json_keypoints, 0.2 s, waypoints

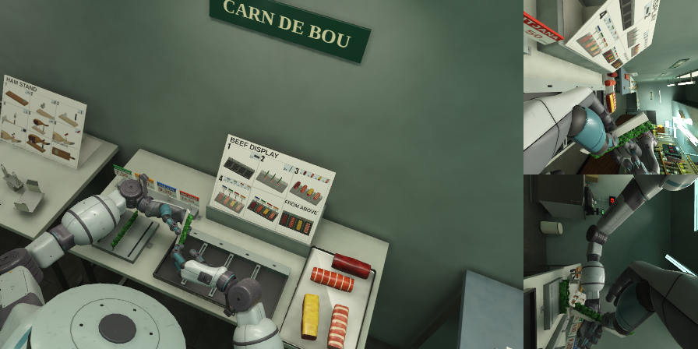R 524 153 240, 62 69 -36, -54 72 43, 24, tips 21 36 154, 30 80 154, 6 80 155. L 605 223 213, -62 -75 23, -59 64 49, 1, tips 21 -45 153, 30 -64 155, 6 -67 154. Base. Camera -109 -258 1492, 63 20 -75, 41 -90 11
{"right": {"points": [448.8, 70.5, 283.7, 535.7, 137.6, 230.6, 511.9, 169.2, 249.5], "thumb": [21.1, 35.5, 153.6], "index": [29.7, 79.5, 154.2], "middle": [6.0, 80.1, 154.7]}, "left": {"points": [679.1, 313.4, 185.7, 598.7, 229.9, 218.4, 611.1, 216.6, 208.2], "thumb": [21.4, -44.7, 153.3], "index": [29.7, -64.4, 154.9], "middle": [6.4, -67.5, 154.4]}, "base": [0.0, 0.0, 0.000]}

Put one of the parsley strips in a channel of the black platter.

{"right": {"points": [448.8, 70.4, 283.6, 535.7, 137.5, 230.4, 511.8, 169.1, 249.3], "thumb": [21.1, 35.8, 153.1], "index": [29.7, 79.7, 154.2], "middle": [6.0, 80.4, 154.4]}, "left": {"points": [669.5, 312.8, 180.2, 599.6, 225.5, 224.7, 611.0, 213.1, 213.9], "thumb": [23.9, -56.8, 149.9], "index": [28.9, -57.0, 151.8], "middle": [6.1, -65.0, 152.7]}}
